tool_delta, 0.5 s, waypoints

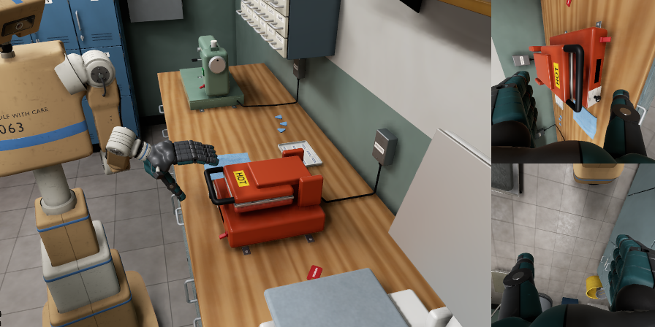R -659 788 501, 0 100 0, 90 0 44, 156, tips 0 -96 181, 43 93 184, 14 93 184, -14 93 184, -43 93 184. L -181 770 1100, 77 61 19, -59 79 -16, 156, tips 0 97 180, 43 -93 183, 14 -93 183, -14 -93 183, -43 -93 183. Camera 1002, -1 55 83, 100 1 0

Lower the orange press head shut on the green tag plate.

R500500500500500500500 L502500501t500500500i500500500m500500500r500500500l500500500
